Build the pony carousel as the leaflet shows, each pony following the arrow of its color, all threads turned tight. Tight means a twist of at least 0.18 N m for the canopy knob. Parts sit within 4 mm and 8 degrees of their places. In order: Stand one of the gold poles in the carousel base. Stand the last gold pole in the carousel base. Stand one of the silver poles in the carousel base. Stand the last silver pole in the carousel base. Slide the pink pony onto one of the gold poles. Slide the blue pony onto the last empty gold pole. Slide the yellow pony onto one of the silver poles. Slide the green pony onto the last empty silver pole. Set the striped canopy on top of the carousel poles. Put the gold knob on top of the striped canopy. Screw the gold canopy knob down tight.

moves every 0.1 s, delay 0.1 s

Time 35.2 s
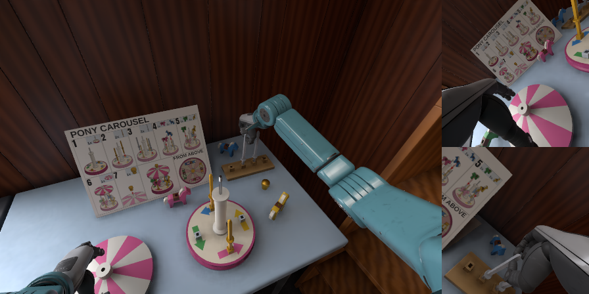C542 R523620394498600507468493594002t517533607i518557608m506543574e570587308 L431630285500600500537500407096t515512623i521394624m504394625e435618199 E478541

Ri500497499
Rt500500498
Rt501503497i501497497m500500497
Rt501505496i501495496
Rt501505498m500500497
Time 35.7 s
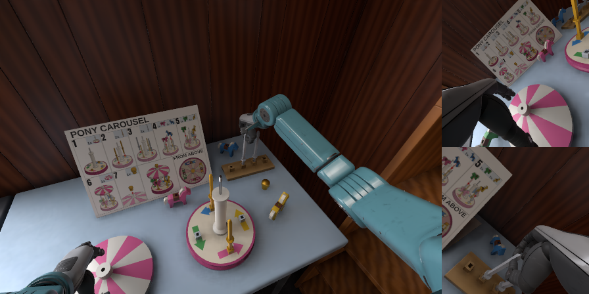C542 R523620394498600507468493594000t517534606i519554608m506543573e570587308 L431630285500600500537500407096t515512623i521394624m504394625e435618199 E478541

R500496500t501505498i501494497m500500497
R500488500m500500497
R500481499m500500497
R500477496m500500497
R500476487
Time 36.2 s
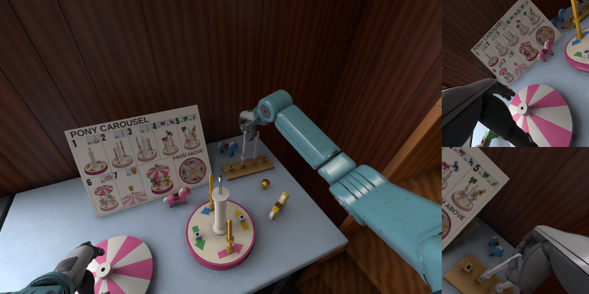C542 R523616394498600507468493594000t518535606i519554608m506543568e570586309 L431630285500600500537500407096t515512623i521394624m504394625e435618199 E478541

R500477473m500500497
R499480457499499500500
R497482445499498500500
R495486437499498500500m500501498
R494491433499498500500
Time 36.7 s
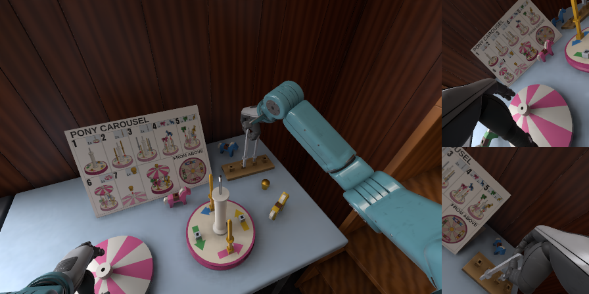C542 R522604377498600507467493594000t518535606i519554608m506544565e578588304 L431630285500600500537500407096t515512623i521394624m504394625e435618199 E478541

R493497433499498500500
R492502435499498500500
R492506441
R493508451499499500500e507509485
R494509463
